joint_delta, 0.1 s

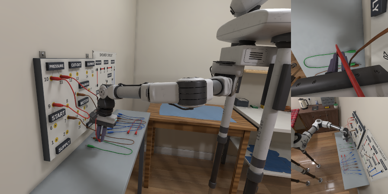R joints -55 92 99 93 -84 -75 58, 815 94 871, 16 4 -99, 98 -12 15, 11. Torso joints 661. Base. Camera 618 771 1247, 0 -97 -24, -100 -1 6

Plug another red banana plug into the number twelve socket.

R499505493502494493501489 B500500500
